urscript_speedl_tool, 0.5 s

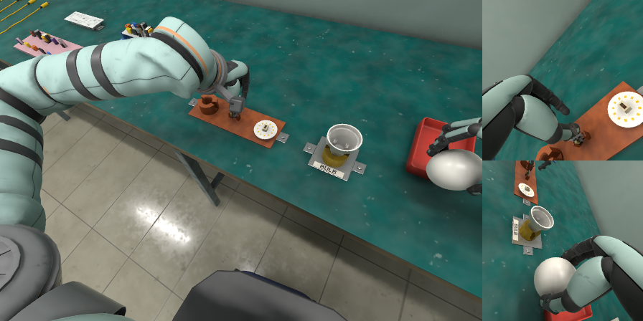R 263 292 134, 0 100 0, -33 0 95, 50, tips 13 10 104, 18 74 106, 3 71 105. L -36 335 333, 3 100 7, -45 8 -89, 8, tips 13 -25 105, 13 -54 105, 5 -36 62. Base. Camera 410, -9 87 49, 99 10 0

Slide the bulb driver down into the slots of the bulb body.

speedl(in_tool([0.000, 0.000, 0.000, 0.00, 0.00, 0.00]), a=5) # right
rq_move(143) # right
set_thumb([0.003, 0.001, 0.001]) # right
set_index([-0.002, 0.000, 0.002]) # right
set_middle([0.000, 0.000, 0.000]) # right
speedl(in_tool([-0.046, -0.002, 0.006, 0.01, 0.00, -0.01]), a=5) # left
rq_move(239) # left
set_thumb([0.000, -0.004, 0.001]) # left
set_index([0.001, 0.001, -0.001]) # left
set_middle([0.000, 0.000, 0.000]) # left
set_base([0.000, 0.000, 0.000])
